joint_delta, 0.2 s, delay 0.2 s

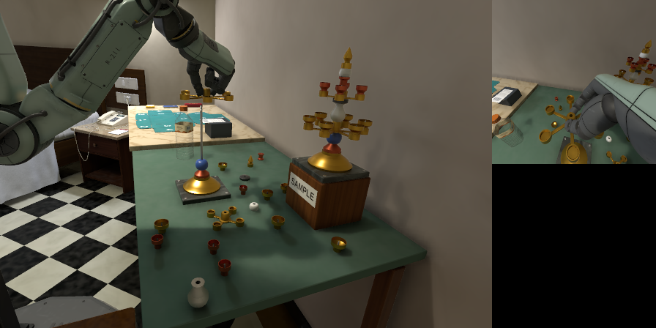R joints -8 2 139 32 -99 23, 455 216 279, -16 56 -81, 97 25 -1, 4, tips 19 40 149, 21 73 150, 9 54 76, -13 51 68. Torso joints 584. Base. Camera 493 -496 366, 9 93 -37, 100 -8 5

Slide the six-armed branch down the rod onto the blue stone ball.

R521480500528503454496t503514495i502487495m500500499r500500501 B500500500
